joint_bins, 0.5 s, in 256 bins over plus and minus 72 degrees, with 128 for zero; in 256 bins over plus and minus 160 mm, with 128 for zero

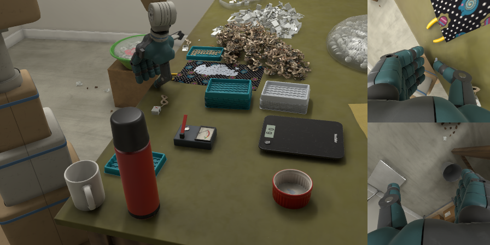R joints 51 12 45 14 -95 -85, 662 -242 872, 0 0 -100, 0 100 0, 156, tips 0 -96 181, 43 93 184, 14 93 184, -14 93 184, -43 93 184. L joints -33 53 110 56 -89 -159, 101 483 775, -32 -9 -94, 91 26 -34, 23, tips 0 26 180, 43 -23 183, 14 -23 183, -14 -23 183, -43 -23 183. Torso joints 593. Camera 1270 36 1413, -75 35 -56, 47 88 -7

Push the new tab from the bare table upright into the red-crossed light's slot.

128 128 128 128 128 128 255 128 128 128 128 128 128 128 128 128 128 128 128 128 128 128 127 135 129 138 131 138 40 128 128 128 128 128 128 128 128 128 128 128 128 128 128 128 128
